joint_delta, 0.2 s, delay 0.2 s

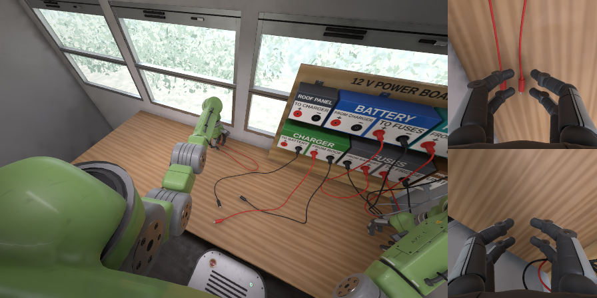R joints 33 -20 86 52 105 165 31, 414 -416 114, 0 0 -100, 76 65 0, 26, tips 19 -21 147, 18 21 147, -18 21 147, -18 -21 146. L joints 13 31 46 18 46 -121 15, 629 300 41, -2 -9 -100, -97 24 0, 26, tips 19 21 147, 18 -21 146, -18 -21 147, -18 21 146. Torso joints 620. Base. Camera 105 31 703, 59 26 -76, 40 -92 0

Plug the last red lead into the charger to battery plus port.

R500500500500500500500501i500500500m500500500r500500500 L500503464509478537476496t500497500i500502500m500503500r500498500 B500500500
